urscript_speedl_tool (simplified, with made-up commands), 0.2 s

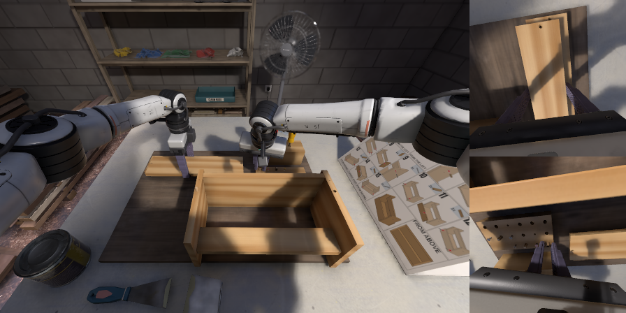R 92 465 446, 8 95 30, -97 0 26, 18. L -177 489 478, 0 100 0, 0 0 100, 90. Base. Head 0 43. Camera 529, 0 68 73, 100 0 0

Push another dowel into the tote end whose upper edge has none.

right: speedl(in_tool([0.000, 0.000, 0.000, 0.00, 0.00, 0.00]), a=5)
right: rq_move(255)
left: speedl(in_tool([0.000, 0.000, 0.000, 0.00, 0.00, 0.00]), a=5)
left: rq_move(97)
set_base([0.000, 0.000, 0.00])
set_head([0.00, 0.00])
